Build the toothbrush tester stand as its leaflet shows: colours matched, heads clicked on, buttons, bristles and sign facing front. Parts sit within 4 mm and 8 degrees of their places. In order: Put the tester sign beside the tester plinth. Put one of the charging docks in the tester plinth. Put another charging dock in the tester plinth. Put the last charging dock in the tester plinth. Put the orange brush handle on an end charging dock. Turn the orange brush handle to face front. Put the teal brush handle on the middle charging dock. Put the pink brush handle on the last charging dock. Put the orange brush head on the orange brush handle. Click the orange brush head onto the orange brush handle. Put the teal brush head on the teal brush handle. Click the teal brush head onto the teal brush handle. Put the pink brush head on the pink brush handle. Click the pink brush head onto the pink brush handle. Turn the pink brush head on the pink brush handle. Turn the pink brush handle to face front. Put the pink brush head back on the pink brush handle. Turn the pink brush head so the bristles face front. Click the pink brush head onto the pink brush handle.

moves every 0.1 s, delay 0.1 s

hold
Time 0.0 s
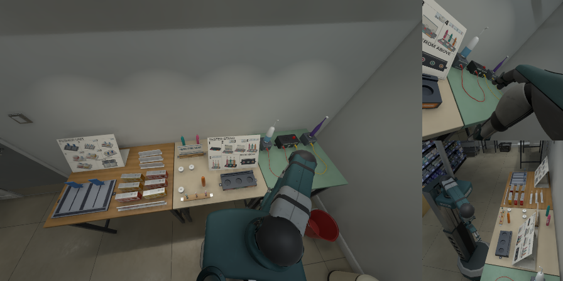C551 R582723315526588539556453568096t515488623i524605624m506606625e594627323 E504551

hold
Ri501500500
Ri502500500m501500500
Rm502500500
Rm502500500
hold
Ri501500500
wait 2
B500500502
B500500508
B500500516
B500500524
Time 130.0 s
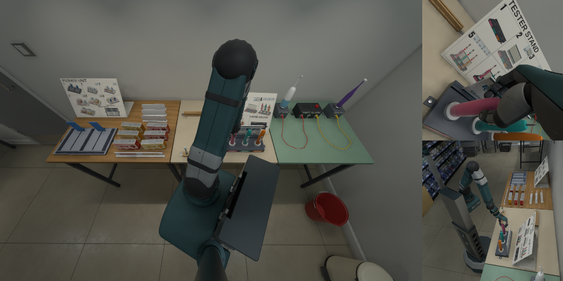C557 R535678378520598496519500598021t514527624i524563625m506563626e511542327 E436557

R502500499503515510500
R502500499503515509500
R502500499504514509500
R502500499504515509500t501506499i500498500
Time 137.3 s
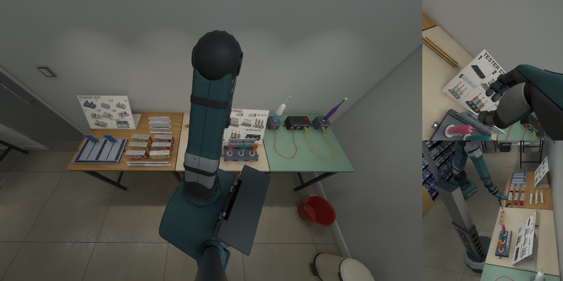C557 R514671380511599498512500599030t515525625i524569625m506569625e501535320 E436557

R453530495500488501500
R456532491501488501500
R459535487501489501500
R463538484500490501500
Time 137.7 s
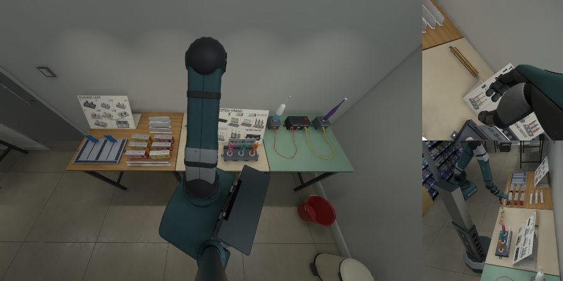C557 R495684377511599501494500600030t515525625i524569625m506569625e495543334 E436557

R467540481500490500500
R470541480500491500500
R472541479500491501500
R475540481500492501500
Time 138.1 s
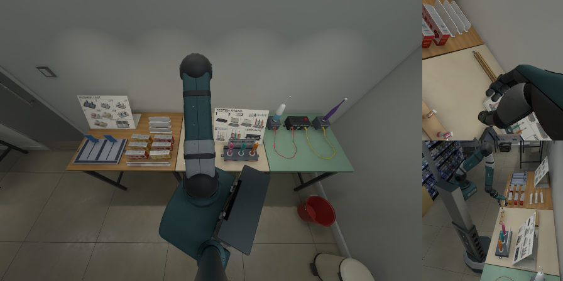C557 R482702369511599502479500598030t515525625i524569625m506569625e487559351 E436557

R478539483500493501500
R483536486500494500500
R487533489500495500500
R492527494
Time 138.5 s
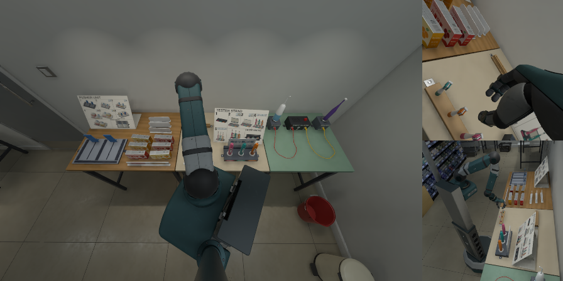C557 R474719362510599503469500595030t515525625i524569625m506569625e477580361 E436557

R496521497
R498511499
R499503499500500500500
hold
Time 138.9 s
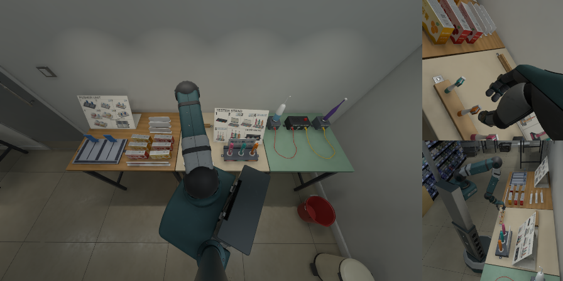C557 R472726361510599503468500595030t515525625i524569625m506569625e474591364 E436557

R500500500
R500501501
R500508500
R501516499
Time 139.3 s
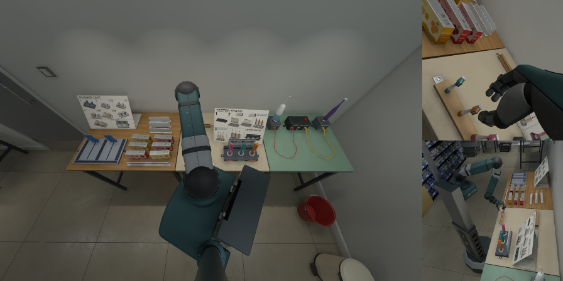C557 R472727361510599503468500595030t515525625i524569625m506569625e474591364 E436557

R501521499
R500523500
R500524500
R500524500
